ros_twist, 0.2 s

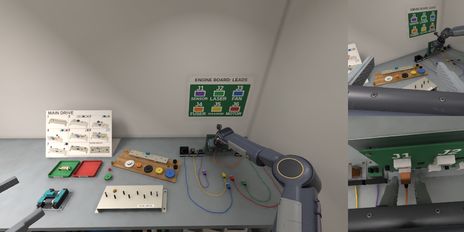R 732 -267 70, 52 0 -85, 0 -100 0, 26. L 257 326 372, 85 -52 -7, -52 -84 -17, 110. Base. Camera 63 -2 682, 87 -2 -49, -3 -100 0

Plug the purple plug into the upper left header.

right_twist: {linear: {x: -0.002, y: -0.001, z: 0.006}, angular: {x: 0.00, y: 0.00, z: 0.00}}
right_gripper: {position: 0.026}
left_twist: {linear: {x: 0.000, y: 0.000, z: 0.000}, angular: {x: 0.00, y: 0.00, z: 0.00}}
left_gripper: {position: 0.110}
cmd_vel: {linear: {x: 0.000, y: 0.000}, angular: {z: 0.00}}
